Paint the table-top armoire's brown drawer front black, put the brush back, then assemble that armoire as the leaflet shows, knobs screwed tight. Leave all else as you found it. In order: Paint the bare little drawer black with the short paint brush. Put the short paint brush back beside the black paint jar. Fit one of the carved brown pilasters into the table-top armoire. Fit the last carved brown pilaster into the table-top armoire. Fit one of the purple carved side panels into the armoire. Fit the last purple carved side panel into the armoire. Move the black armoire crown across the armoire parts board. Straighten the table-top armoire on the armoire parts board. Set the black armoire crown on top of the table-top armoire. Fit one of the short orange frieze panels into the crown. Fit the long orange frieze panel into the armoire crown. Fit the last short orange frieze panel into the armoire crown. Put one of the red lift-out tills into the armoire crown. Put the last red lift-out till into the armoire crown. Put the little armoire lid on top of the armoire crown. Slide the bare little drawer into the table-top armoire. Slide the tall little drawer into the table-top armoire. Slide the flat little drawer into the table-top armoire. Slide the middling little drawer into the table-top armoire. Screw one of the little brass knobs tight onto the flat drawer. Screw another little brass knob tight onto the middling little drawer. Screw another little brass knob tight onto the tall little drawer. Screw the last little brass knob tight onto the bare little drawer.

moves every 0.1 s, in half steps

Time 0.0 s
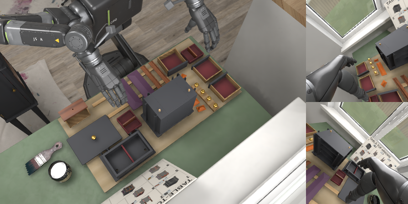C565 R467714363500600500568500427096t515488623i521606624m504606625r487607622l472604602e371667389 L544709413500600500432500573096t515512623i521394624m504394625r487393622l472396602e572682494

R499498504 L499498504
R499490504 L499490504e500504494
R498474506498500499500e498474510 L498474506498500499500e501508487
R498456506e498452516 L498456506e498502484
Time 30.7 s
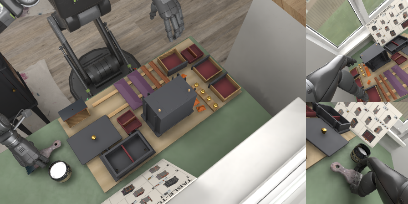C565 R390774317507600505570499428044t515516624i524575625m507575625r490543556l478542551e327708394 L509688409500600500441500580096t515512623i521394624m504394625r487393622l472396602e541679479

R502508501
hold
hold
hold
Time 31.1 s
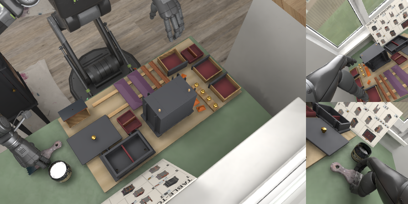C565 R390776317508600505570498428044t515516624i524575625m507575625r490543556l478542551e328709394 L509688409500600500441500580096t515512623i521394624m504394625r487393622l472396602e541679479

Rt501511499i499495499m500495499 L524506495494506501500e513506522
Rt500504500i500498500m500498500 L548514486489516502500e524522541
Rt500499500i500501500m500501500 L568518483479526504500e534548561
R500498503t500499500m500501500 L576520480468532506500e534564571
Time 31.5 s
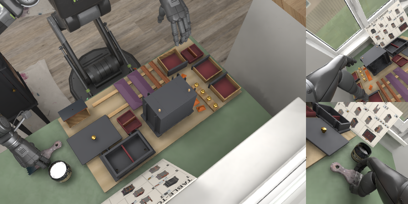C565 R390776317508600505570498428046t515515624i524576626m507576625r490543556l478542551e328709394 L517690406498600493450505586096t515512623i521394624m504394625r487393622l472396602e546684487

Rt500498500i500502500m500502500 L587522478462534507500e531572581
R499492502t500498500i500503500m500502500 L597524478458534506500
R499468502t500495500i500507500m500506500r500499501l500499501 L603526480455530506500
R499440502t500494500i500508500m500507500r500499502l500500503 L602530484452524507500
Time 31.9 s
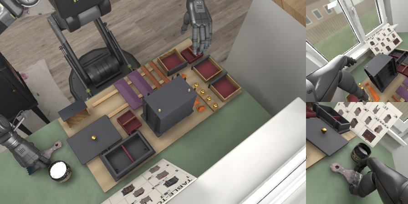C565 R390774317508600505570498428052t515512624i525580626m507579625r490543556l478542551e327708394 L536695400488594467470529591096t515512623i521394624m504394625r487393622l472396602e551699503

R504422508499496502500t500496500i499506500r500498506l500499504 L589532492455516506500
R516414519498490503500r500499504l501498506 L574532498461508505500
R536414542495480504500r500499507 L553526503474502505500
R557418563491470506500r500499505l501499502 L535520504485500504500
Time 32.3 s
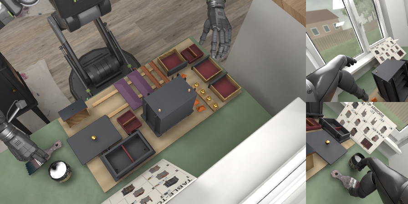C565 R394757321506600503575498434062t515508624i524586626m507585625r490541562l478540557e324702395 L551702397481581445476551583096t515512623i521394624m504394625r487393622l472396602e551711513

R574432581491464506500r500499503l501500502 L518510503
R582448590491460506500r500500502 L506502502
R586464592491458506500r500500501
R588474592490458503500
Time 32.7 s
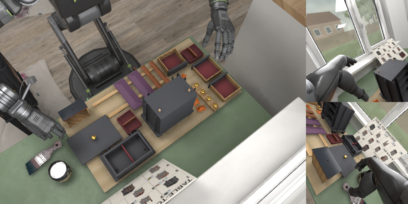C565 R410746338501600497590498457062t515508624i524586626m507585625r490540566l479540559e325701395 L554703397481580442475553581096t515512623i521394624m504394625r487393622l472396602e550712515

R593482593493458502500l500499501e534524475
R594488591495458504500
R596492588496458502500 L500498503
R598500586496460502500
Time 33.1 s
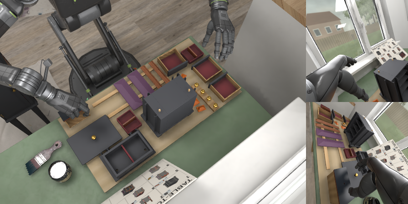C565 R430743356501600492599498486062t515508624i524586626m507585625r490540566l478539560e334708388 L554703397481580443475553581096t515512623i521394624m504394625r487393622l472396602e550712515

R600502583497460500500
R602506580497462500500
R605508577499464502500
R606510575499464502500
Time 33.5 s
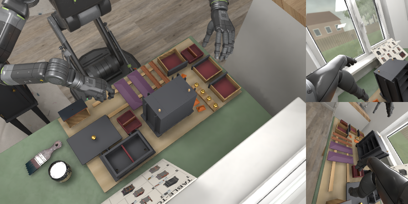C565 R452745373502600491599500514062t515508624i524586626m507585625r490540566l478539560e354718381 L554703397481580443475553581096t515512623i521394624m504394625r487393622l472396602e550712515

R607512571500464500500e614526478
R608514566500468500500
R609516562500470500500
R612516557498472499500
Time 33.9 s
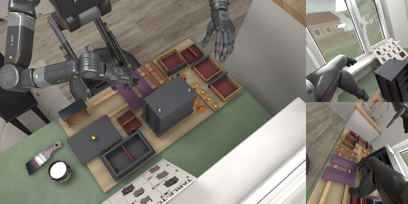C565 R475748386503600491593501537062t515508624i524586626m507585625r490540566l478539560e379723378 L554703397481580443475553581096t515512623i521394624m504394625r487393622l472396602e550712515

R613518553500474500500
R614520548501478498500
R615524544501480498500
R614526538500482497500
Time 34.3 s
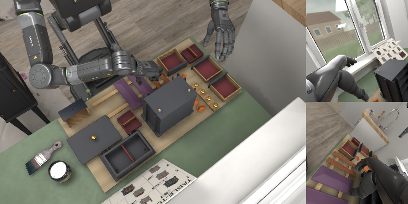C565 R500753397504600493585501553062t515508624i524586626m507585625r490540566l478539560e404724382 L554703398481580443475553581096t515512623i521394624m504394625r487393622l472396602e550712515

R607528531500486497500
R593532523500490497500
R563534513
R536528505498498499500
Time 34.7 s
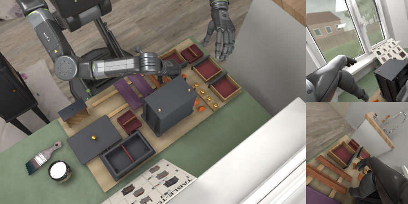C565 R520760402505600493580501560062t515508624i524586626m507585625r490540566l478539560e424723391 L554703398481580443475553581096t515512623i521394624m504394625r487393622l472396602e550712515

R511516498
hold
hold
R497498500
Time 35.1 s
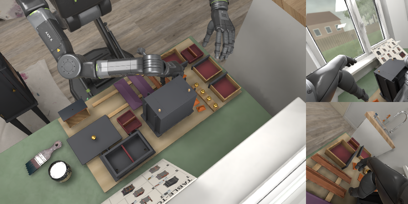C565 R522762402505600492580501560062t515508624i524586626m507585625r490540566l478539560e425724392 L554703397481580443475553581096t515512623i521394624m504394625r487393622l472396602e550712515

hold
hold
hold
hold
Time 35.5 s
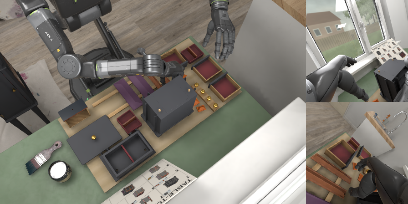C565 R522763402505600492580501560062t515508624i524586626m507585625r490540566l478539560e425724392 L554703398481580443475553581096t515512623i521394624m504394625r487393622l472396602e550712515

hold
L494496501
R496498499 L493494500
hold
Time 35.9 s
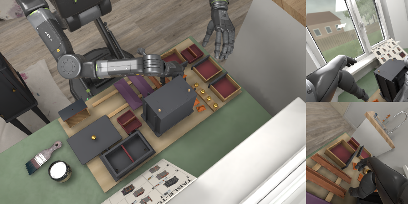C565 R522763402505600492580501560062t515508624i524586626m507585625r490540566l478539560e425724392 L554703398481580443475553581096t515512623i521394624m504394625r487393622l472396602e550712515

R496498499 L494496501
hold
hold
Rt500502500m500499500
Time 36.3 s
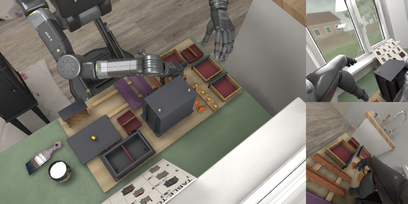C565 R521763402505600492580501560062t515508624i524586626m507585625r490540566l478539560e425724392 L553703398481580443475553581096t515512623i521394624m504394625r487393622l472396602e550712515

Rt500508500i500494500m500493500
Rt500513500i500489500m500488500
Rt500512500i500489500m500488500
Rt500510500i500489500m500495500
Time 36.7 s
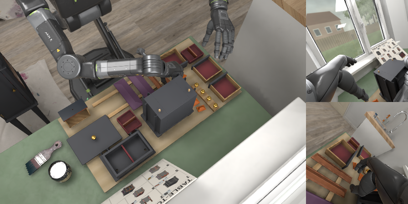C565 R521763402505600492580501560041t515519624i524576626m507574625r490540566l478539560e425724392 L553703398481580443475553581096t515512623i521394624m504394625r487393622l472396602e550712515

Rt500502500i500494500m500495500
Rt500502500i500495500
Rm500498500
Rt500499500i500499500m500499500
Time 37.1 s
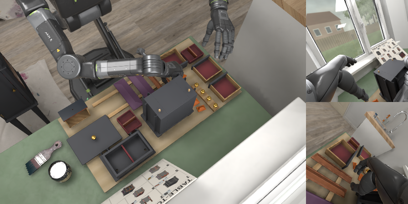C565 R521763402505600492580501560032t515523624i524569626m507570625r490540566l478539560e425724392 L553703398481580443475553581096t515512623i521394624m504394625r487393622l472396602e550712515

R497512500501500498500t500501500
R496530499
R494540498t500502500
R496536499
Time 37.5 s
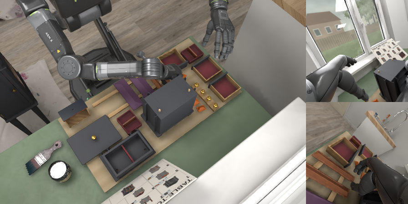C565 R521768401505600493580500560031t515524624i524569626m507570625r490540566l478539560e424727393 L553703398481580443475553581096t515512623i521394624m504394625r487393622l472396602e550712515

R497532500
R499528502
R499518502e502502501
hold
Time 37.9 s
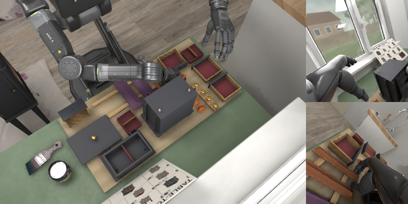C565 R521774402506600493580499560029t515524624i523568625m507570625r490540566l478539560e424729394 L553703398481580443475553581096t515512623i521394624m504394625r487393622l472396602e550712515

hold
Ri501502500
hold
R496502499i501503500
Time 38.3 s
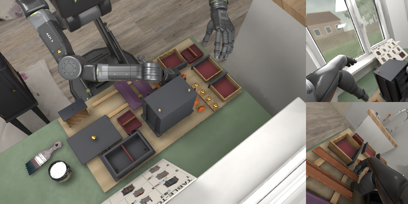C565 R521774402506600493580499560029t515525624i524568625m507570625r490540566l478539560e424728394 L553703398481580443475553581096t515512623i521394624m504394625r487393622l472396602e550712515

R496500499
R496496499
Ri500502501
Ri500502501
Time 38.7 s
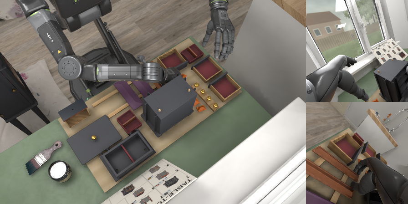C565 R521774401505600493580500560030t515525624i524570625m507570625r490540566l478539560e424728394 L553703397481580443475553581096t515512623i521394624m504394625r487393622l472396602e550712515

hold
hold
Rt500503500i500496500m500496500 L497498500
Rt500505500i500494500m500495500
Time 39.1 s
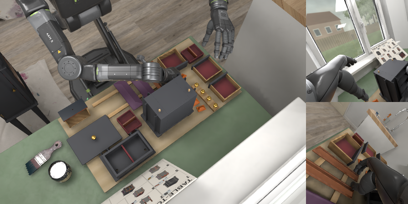C565 R521773401505600493580500560029t515525624i524570626m507569625r490540566l478539560e424728394 L553703398481580443475553581096t515512623i521394624m504394625r487393622l472396602e550712515

Rm500494500
Rt500504500i500493500m500494500
Rt500499500i500493500m500499500
Rt500501499i500498499m500498499
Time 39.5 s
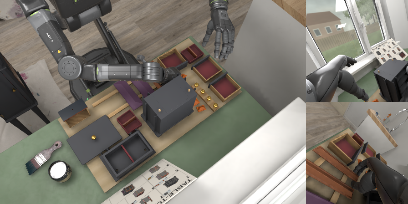C565 R521773401506600493580500560021t515527625i524564626m507564626r490540566l478539560e424728394 L553703398481580443475553581096t515512623i521394624m504394625r487393622l472396602e550712515

Rt500506498i499497498m499497498r500500499l501500499
Rt501512497i499497498m499495498r500500497l501501498
Rt501514497i499495499m499495498l501500497
Rm500495498r500500497l501500497
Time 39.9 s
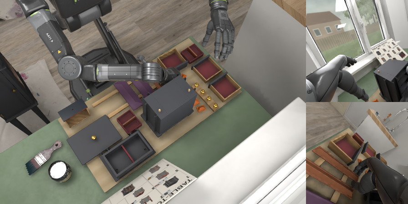C565 R521774401505600493580500560020t515529624i524563625m506563625r490540564l479539558e424728394 L553703398481580443475553581096t515512623i521394624m504394625r487393622l472396602e550712515

Rt501512497r500500497l501500497
Rm500494498r500500497
Ri499495498r500500497l500500498
Rr500500497l500500498
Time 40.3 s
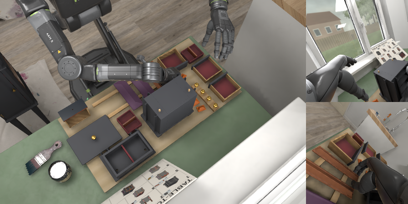C565 R521773401505600493580500560019t515529624i524563626m506563625r490540561l479539555e424728394 L553703398481580443475553581096t515512623i521394624m504394625r487393622l472396602e550712515

hold
Rr500501497l500501498
R498482503
R498460506
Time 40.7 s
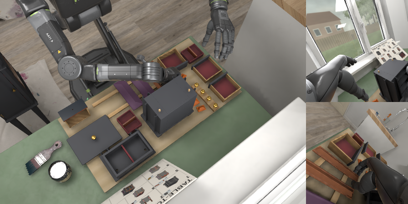C565 R521773402505600493580500560019t515529624i524563625m506563625r490541557l479540552e424728393 L553703398481580443475553581096t515512623i521394624m504394625r487393622l472396602e550712515

R495446506494500498500
R492444504486496495500r500501499l500501499
R486436502474492491500
R480426500460488487500
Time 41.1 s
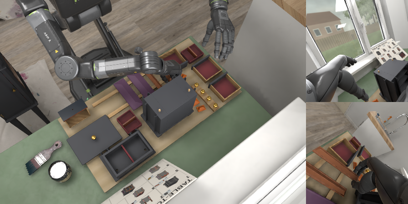C565 R520761402509598483578503562019t515529624i524563625m506563625r490541556l478541551e422724390 L553703398481580443475553581096t515512623i521394624m504394625r487393622l472396602e550712515

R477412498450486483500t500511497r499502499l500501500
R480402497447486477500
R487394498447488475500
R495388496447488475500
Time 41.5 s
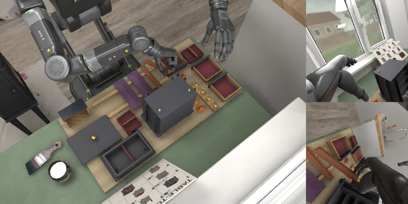C565 R517741400526583450574516566019t515529624i524563625m506563625r490543556l478542551e418715383 L553703398481580443475553581096t515512623i521394624m504394625r487393622l472396602e550712515

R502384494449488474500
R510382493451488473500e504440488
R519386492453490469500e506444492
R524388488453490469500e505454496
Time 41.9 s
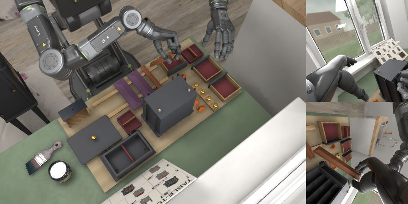C565 R521716398545553428573526564009t515536622i523560624m506559624r490543556l478542551e418703381 L553703398481580443475553581096t515512623i521394624m504394625r487393622l472396602e550712515

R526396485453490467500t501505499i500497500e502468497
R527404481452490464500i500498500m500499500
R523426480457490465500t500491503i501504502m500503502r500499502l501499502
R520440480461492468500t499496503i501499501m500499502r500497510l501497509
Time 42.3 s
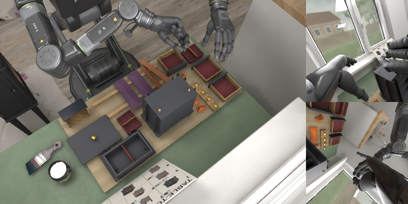C565 R527694393558514420575528560004t516539622i523558624m506558624r490543556l478542551e417698380 L553703398481580443475553581096t515512623i521394624m504394625r487393622l472396602e550712515

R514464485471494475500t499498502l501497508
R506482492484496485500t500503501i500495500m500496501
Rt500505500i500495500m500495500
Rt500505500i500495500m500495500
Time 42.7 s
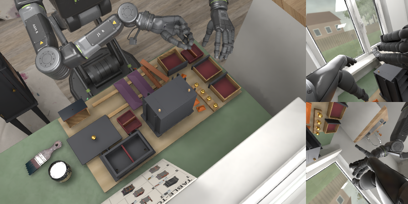C565 R530689391561496421576528558003t515537624i524555625m506555626r490540566l479539559e416700380 L553703398481580443475553581096t515512623i521394624m504394625r487393622l472396602e550712515

R497498500t500503500m500497500
R490512503505500504500t500493500i500508500m500509500
R478536506512500507500t500486500i500511500m500515500
R468556509526502515500t500485500i500516500m500516500
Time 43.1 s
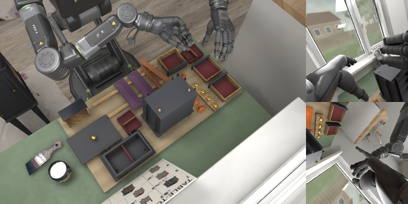C565 R528693392562500421576528559010t515534624i524559625m506560625r490540566l479539559e415702379 L553703398481580443475553581096t515512623i521394624m504394625r487393622l472396602e550712515

R466564509538504523500
R467568510547504528500
R467574510550504530500
R468576509550504530500
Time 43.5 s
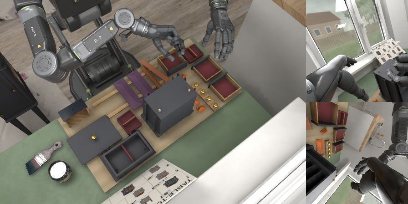C565 R521709394556535425573522565030t515525624i524569625m506570626r490540566l479539559e412705378 L553703398481580443475553581096t515512623i521394624m504394625r487393622l472396602e550712515

R470582507551506531500
R470592507551506531500
R472594507551506529500
R475596503551508529500
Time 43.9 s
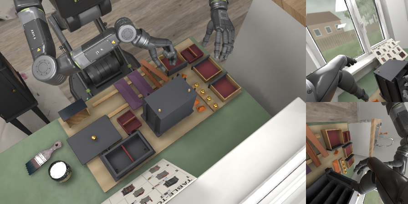C565 R515730396542571444572512569030t515524624i524569625m506570626r490540566l479539559e410711379 L553703398481580443475553581096t515512623i521394624m504394625r487393622l472396602e550712515

R481592498550510530500
R486586495550512530500
R493576492548512529500
R497568490544512528500
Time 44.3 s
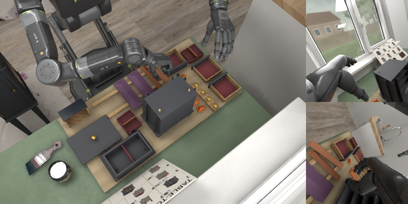C565 R512749397521594471575503566030t515524624i524569625m506570626r490540566l479539559e411718382 L553703398481580443475553581096t515512623i521394624m504394625r487393622l472396602e550712515

R500560490539512525500
R500552493530510517500
R499540494517506510500
R498526496
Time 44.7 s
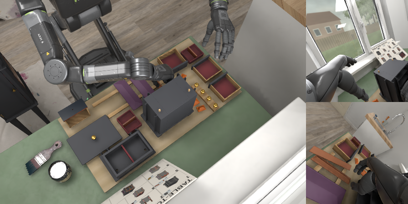C565 R512761396506600492580500561030t515524624i524569625m506570626r490540566l479539559e415723385 L553703398481580443475553581096t515512623i521394624m504394625r487393622l472396602e550712515

R498510499502500501500
R497500500
hold
hold
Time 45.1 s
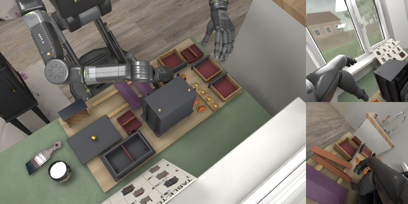C565 R512762396505600493579500561030t515524624i524569625m506570626r490540566l479539559e415723386 L553703398481580443475553581096t515512623i521394624m504394625r487393622l472396602e550712515

R497500500
R498516499
R498534499e501510506
R499540502e501512506
